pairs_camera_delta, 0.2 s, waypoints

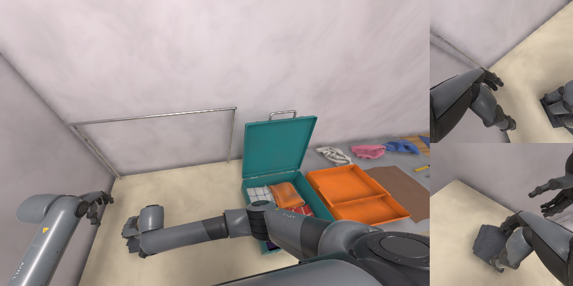R -309 383 594, 0 70 71, -100 -7 6, 58, tips 17 10 123, 27 84 125, 6 84 124, -16 84 121. L -451 277 579, 4 83 55, 18 54 -82, 80, tips 17 2 123, 28 -94 125, 6 -95 124, -17 -94 121. Base. Head -10 45. Camera 756, 0 -71 -71

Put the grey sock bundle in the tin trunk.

R: position x=-5 y=+10 z=+10 rotation rx=+0.0 ry=-0.1 rz=+0.0 grip=-1 thumb thumb_x=+0 thumb_y=+0 thumb_z=+0 index index_x=+0 index_y=+0 index_z=+0 middle middle_x=+0 middle_y=+1 middle_z=+0 ring ring_x=+0 ring_y=+0 ring_z=+0 | L: position x=+0 y=+0 z=+0 grip=-1 thumb thumb_x=+0 thumb_y=+0 thumb_z=+0 index index_x=+0 index_y=+0 index_z=+0 middle middle_x=+0 middle_y=+1 middle_z=+0 ring ring_x=+0 ring_y=+0 ring_z=+0 | base forward=+0 left=+0 turn_left=+0.0
